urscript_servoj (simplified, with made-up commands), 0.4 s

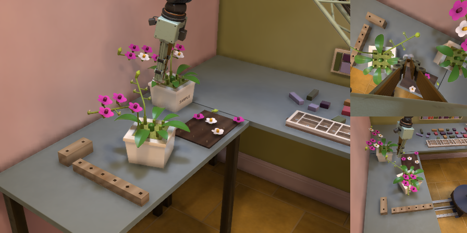R joints 9 45 76 9 48 -31, 1004 -112 270, 20 8 -98, 30 -95 -2, 11. Torso joints 160. Camera 65 1077 921, 51 -71 -49, -81 -59 1
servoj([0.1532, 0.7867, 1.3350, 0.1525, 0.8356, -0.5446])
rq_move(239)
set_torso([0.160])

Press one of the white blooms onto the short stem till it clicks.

servoj([0.1287, 0.7759, 1.3160, 0.2909, 0.7272, -0.7575])
rq_move(255)
